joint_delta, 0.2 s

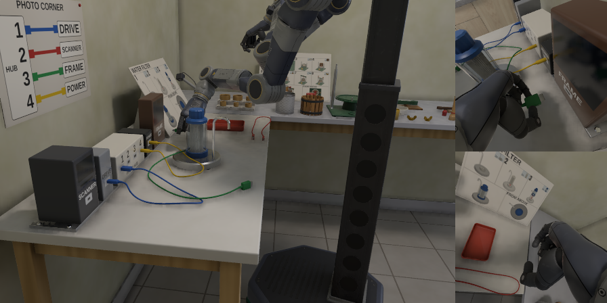R joints -34 51 68 130 -27 -116 -58, 393 -281 309, 0 0 -100, 100 0 0, 17, tips 17 24 106, 17 70 107, 6 44 74, -10 40 66, -21 39 60. L joints -26 29 -5 56 -38 -100 142, 516 137 53, 36 11 -93, 27 -96 0, 8, tips 18 -31 106, 18 -62 109, 6 -46 62, -10 -43 55, -22 -42 50. Torso joints 665. Base. Camera -127 1227 433, 36 -87 -33, -92 -39 2

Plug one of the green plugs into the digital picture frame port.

R500500500499500501500499t500500500i500499500m500500499r501500500l499500500 L510533504435500540519492t500495498i502510495m500500500r500500500l500500500 B500500500
